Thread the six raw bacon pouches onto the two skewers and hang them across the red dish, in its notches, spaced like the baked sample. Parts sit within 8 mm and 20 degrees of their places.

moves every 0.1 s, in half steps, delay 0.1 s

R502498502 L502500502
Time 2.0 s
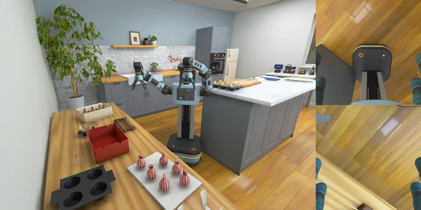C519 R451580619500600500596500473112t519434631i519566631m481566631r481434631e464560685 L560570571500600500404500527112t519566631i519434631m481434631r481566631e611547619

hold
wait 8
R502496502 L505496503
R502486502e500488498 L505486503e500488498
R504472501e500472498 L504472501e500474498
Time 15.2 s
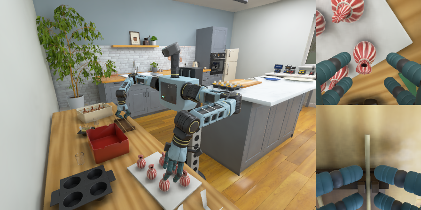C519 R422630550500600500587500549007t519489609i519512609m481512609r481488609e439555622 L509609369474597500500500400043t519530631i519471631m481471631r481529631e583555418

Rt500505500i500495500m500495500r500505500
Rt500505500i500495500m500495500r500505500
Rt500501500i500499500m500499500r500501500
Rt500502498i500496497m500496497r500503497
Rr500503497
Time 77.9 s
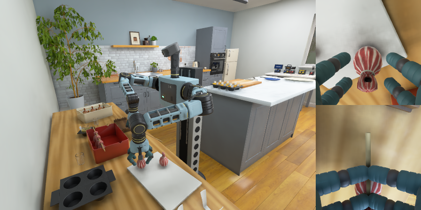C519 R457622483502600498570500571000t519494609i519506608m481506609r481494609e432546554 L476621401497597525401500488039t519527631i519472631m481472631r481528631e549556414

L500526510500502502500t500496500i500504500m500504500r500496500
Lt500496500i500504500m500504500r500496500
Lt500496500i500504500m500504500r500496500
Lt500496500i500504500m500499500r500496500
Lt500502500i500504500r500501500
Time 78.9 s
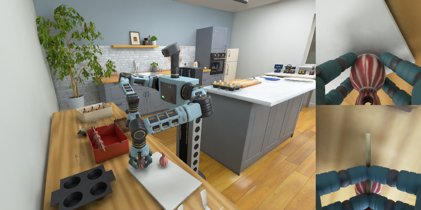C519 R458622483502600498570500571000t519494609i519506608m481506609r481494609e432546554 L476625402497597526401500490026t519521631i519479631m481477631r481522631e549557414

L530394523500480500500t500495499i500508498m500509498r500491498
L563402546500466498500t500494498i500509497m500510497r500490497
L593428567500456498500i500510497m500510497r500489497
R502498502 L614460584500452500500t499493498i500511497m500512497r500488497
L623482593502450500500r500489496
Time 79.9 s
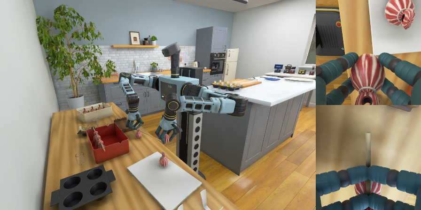C519 R458622483502600498570500571000t519494609i519506608m481506609r481494609e432546553 L512607428483597519422499438023t519520630i519480631m481478631r481520630e599564427

L538594532504478497500
L517586515
L507562507
Rt500509493m500486487 L503534504500500500500
L503512504
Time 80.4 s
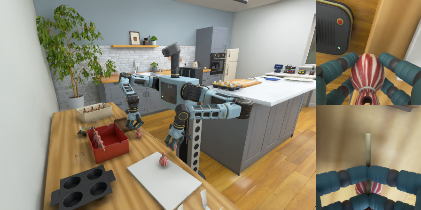C519 R457622483502600498570500571000t519494609i519506608m481506609r481494609e432546553 L518623433482597518430501428023t519520630i519480631m481478631r481520630e604567431

hold
hold
hold
L487502498500502500500
L475506494500504498500
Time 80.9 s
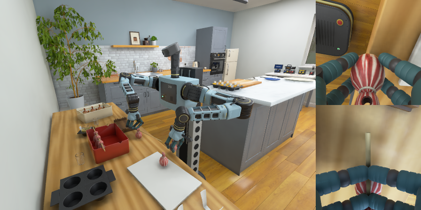C519 R458622483502600498570500571000t519494609i519506609m481506609r481494609e432546553 L518625433482597518430500429023t519520630i519480631m481478631r481520630e605567432

L462510490500508498500
L458510491498508498500
L461508497
L468504505
L472500517
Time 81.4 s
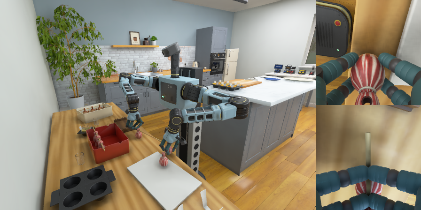C519 R458622483502600498570500571000t519494609i519506609m481506609r481494609e432546553 L511627431484597518427501432023t519520630i519480631m481478631r481520630e596564425

L473498523
L471498529
L469500532
L466500536
L462500541
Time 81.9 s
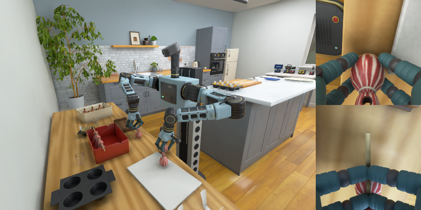C519 R458622483502600498570500571000t519494609i519506609m481506609r481494609e432546553 L505627436484597518427500432023t519520630i519480631m481478631r481520630e590562421

L455500548e439478476
L449500555e425474476
L440500563e410472475
L433500570e395472479
L428500575e384472485
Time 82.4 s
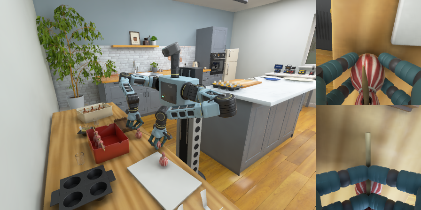C519 R458622483502600498570500571000t519494609i519506609m481506609r481494609e432546553 L494628446484597518427500432023t519520630i519480631m481478631r481520630e576557416

L426500578
L431500573502500502500
L438500565
L450500551
L464502539t500495498i500508497m500509497r500493498
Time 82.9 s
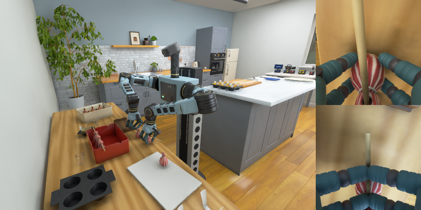C519 R458622483502600498570500571000t519494609i519506609m481506609r481494609e432546553 L479628462484597518427501432023t519520630i519480631m481478631r481520630e550552414

L480500524t500498499i500503499m500503499r500497499
Lt500501500i500499500m500499500r500501500
Lt500503500i500497500m500497500r500503500
Lt500505500i500495500m500495500r500505500
Lt500508500i500491500m500492500r500508500
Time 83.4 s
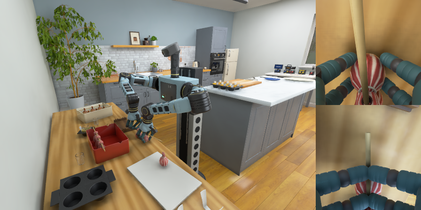C519 R458622483502600498570500571000t519494609i519506609m481506609r481494609e432546553 L476628464484597519427501432028t519522630i519478631m481476631r481523631e546552415

Lm500495500
Li500496500
hold
Lt500501500
Lt500500501
Lr500500501
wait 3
L504476499
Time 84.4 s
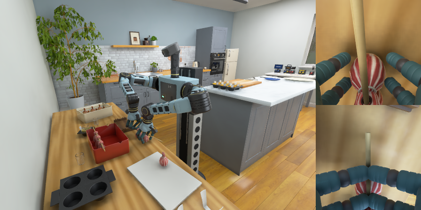C519 R458622483502600498570500571000t519494609i519506609m481506609r481494609e432546553 L476628464483597519427501432042t519529631i519471631m481471631r481530631e547552415

L507450495
L512416488500496500500e533468501
L517394481500488500500
L531398458500468500500
L545418433500448500500
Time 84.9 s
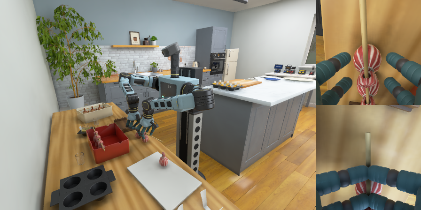C519 R458622483502600498570500571000t519494609i519506609m481506609r481494609e432546553 L477617462483597518429501430042t519529631i519471631m481471631r481530631e552548415

L559450407500432500500
L566476389500424500500
L571494380500420498500
L573500380498418498500
L573502380498418498500
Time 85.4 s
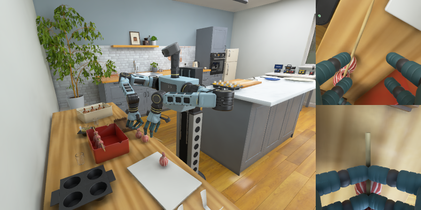C519 R458622483502600498570500571000t519494609i519506609m481506609r481494609e432546553 L490607441475597508472501404042t519529631i519471631m481471631r481530631e580554417

L573500380498418498500
L570500385498422498500
L565500392498428498500
L556502409498440498500
L544502428498452498500
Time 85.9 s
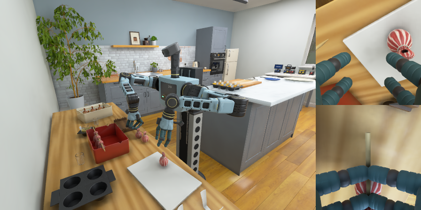C519 R458622483502600498570500571000t519494609i519506609m481506609r481494609e432546553 L504607416475597494526501403042t519529631i519471631m481471631r481530631e595562424

L527500457498470500500
L513500480498484500500
L505498495
hold
hold
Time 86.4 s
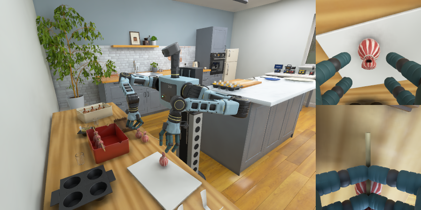C519 R458622483502600498570500571000t519494609i519506609m481506609r481494609e432546553 L509607409476597489543500409042t519529631i519471631m481471631r481530631e597563425

hold
L496518501500498500500
L492538499500496500500
L487562498500492498500
L483572497500492500500
L485572494
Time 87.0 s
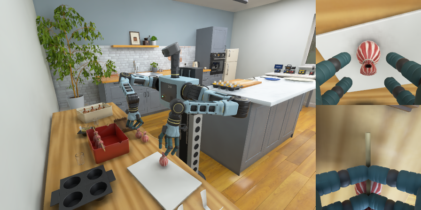C519 R458622483502600498570500571000t519494609i519506609m481506609r481494609e432546553 L508612408477597489544500410042t519529631i519471631m481471631r481530631e596563425

L487564494t500495500i500504501m500505501r500494500
L491548495498498500500
L492534499t500495500i500505500m500505500r500494500
Lt500495500i500506500m500506500r500494500
L498508502t500495500i500506500m500506500r500494500
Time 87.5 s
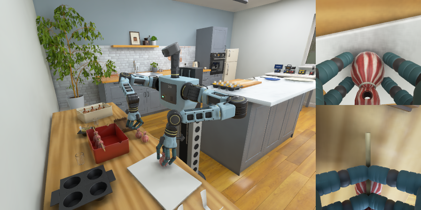C519 R458622483502600498570500571000t519494609i519506609m481506609r481494609e432546553 L505626407478597488547500412033t519524631i519475631m481475631r481524631e592562422

Lt500497500i500506500m500503500r500497500
Lt500497499i500505498m500505498r500495498
Lt500494498i500509497m500510497r500490497
Lt500491497i500513495m500514495r500486495
L501488504
L502470510
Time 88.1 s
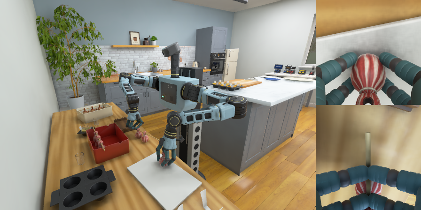C519 R458622483502600498570500571000t519494609i519506609m481506609r481494609e432546553 L505626407478597487547500412024t519520631i519479631m481479631r481520631e592562422

L505456515500514500500
L506458523500538500500
L509466527500564500500t499494498
L509478531500580500500
L509486531502590500500
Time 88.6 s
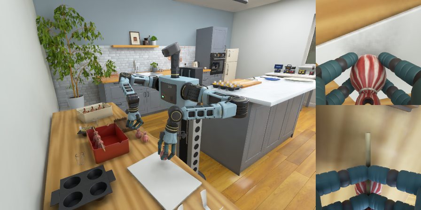C519 R458622483502600498570500571000t519494609i519506609m481506609r481494609e432546553 L505619410475597493526499403024t519519630i519479630m481479631r481520631e595562424

L510492533502594500500
L508496533500594500500
L508498533500594500500
L508504533500590500500
L508508535500586500500
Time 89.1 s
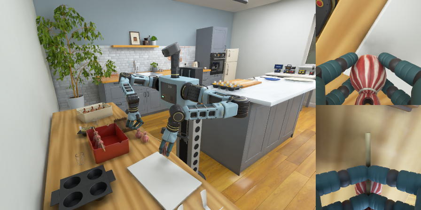C519 R458622483502600498570500571000t519494609i519506609m481506609r481494609e432546553 L507618417477597510460500408024t519520630i519479630m481479631r481520631e596562424

L508520533500566500500
L507534529500540500500
L506536521
L504524513
L503510508
